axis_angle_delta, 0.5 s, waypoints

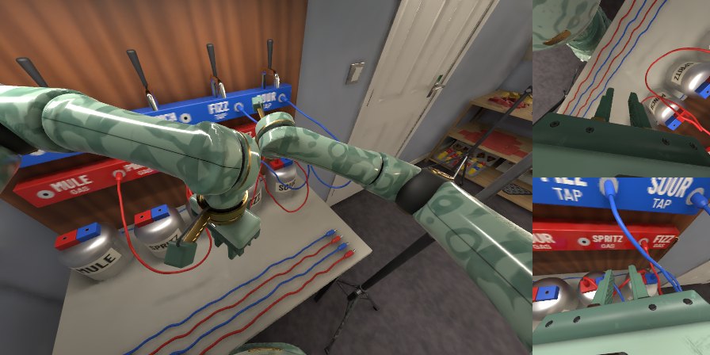R 603 10 317, 80 19 -57, 43 -84 33, 27. L 293 73 282, -2 12 -99, 62 78 8, 27. Base. Camera 135 -2 618, 72 -1 -69, -2 -100 0

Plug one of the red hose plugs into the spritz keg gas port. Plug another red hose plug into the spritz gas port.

right position: -9.8 -2.0 2.2; rotation: 0.13 0.70 -0.70 14.6
left position: -6.4 9.0 -9.3; rotation: 0.64 0.64 -0.42 25.4
base: 0.0 0.0 0.0
